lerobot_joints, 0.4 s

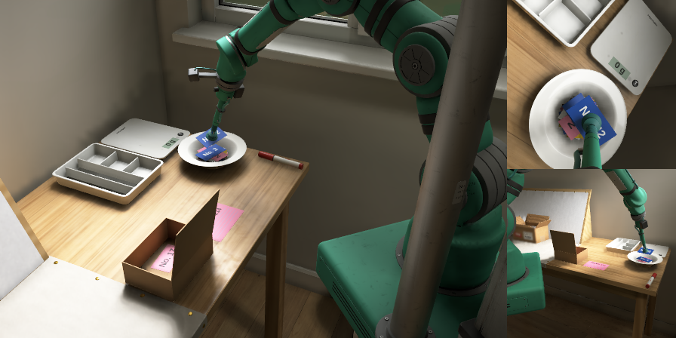R joints -19 29 28 73 -8 30 -82, 743 233 81, 38 12 -92, 92 5 38, 0. Torso joints 523. Camera -465 562 813, 78 -29 -56, -35 -94 0
{"j1.pos": -19.0, "j2.pos": 28.9, "j3.pos": 28.4, "j4.pos": 73.5, "j5.pos": -8.1, "j6.pos": 30.0, "j7.pos": -82.4, "grip.pos": 0, "t1.pos": 523.4}

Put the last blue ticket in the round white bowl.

{"j1.pos": -18.8, "j2.pos": 31.1, "j3.pos": 29.7, "j4.pos": 72.7, "j5.pos": -6.3, "j6.pos": 26.5, "j7.pos": -82.4, "grip.pos": 0, "t1.pos": 523.4}
